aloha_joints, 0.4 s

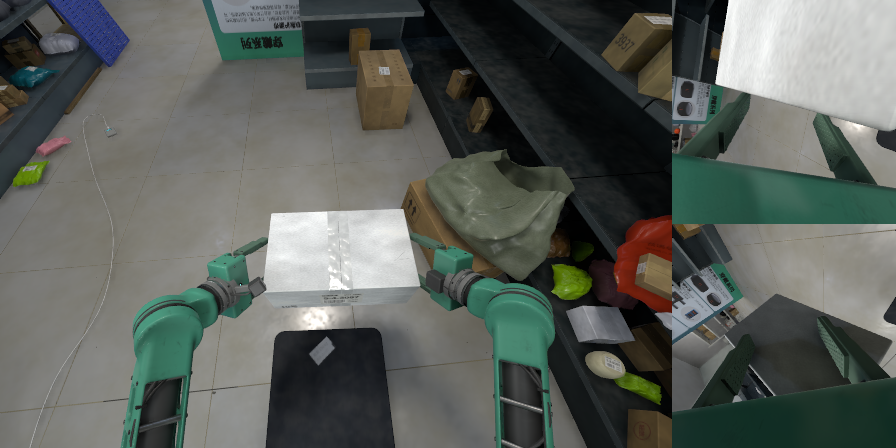R joints 7 -40 61 88 54 -77 90, 523 -179 672, 70 41 -59, -64 -3 -77, 85. L joints 2 -51 71 85 47 -68 93, 513 162 671, 72 -37 -59, -64 -3 -77, 85. Torso joints 11. Base. Head 0 58. Camera 269 0 1220, 53 0 -85, 0 -100 0
[0.043, -0.889, 1.238, 1.480, 0.813, -1.183, 1.617, 0.82, 0.118, -0.695, 1.056, 1.533, 0.947, -1.340, 1.568, 0.81, 0.011, 0.000, 0.000, 0.000, -0.002, 1.013]

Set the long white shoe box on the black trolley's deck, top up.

[0.038, -0.872, 1.240, 1.466, 0.853, -1.196, 1.600, 0.82, 0.111, -0.684, 1.052, 1.523, 0.986, -1.335, 1.550, 0.82, 0.012, -0.008, 0.008, 0.013, -0.003, 1.013]
